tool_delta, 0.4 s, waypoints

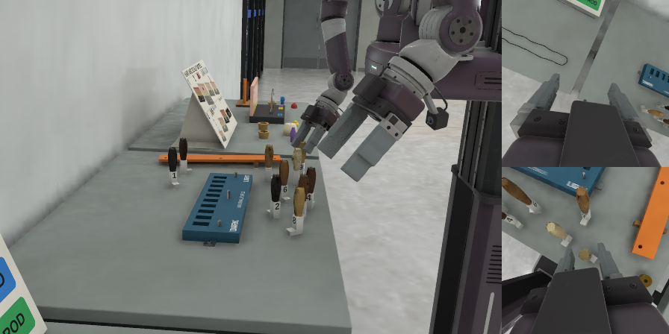R 161 381 1465, -49 80 -33, -55 1 84, 46. L 132 196 698, -61 79 -10, -18 -1 98, 94. Base. Camera 474, 1 29 96, 100 -3 0

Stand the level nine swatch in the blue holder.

R500500503500500500466 L500499500500500500500 B500500500
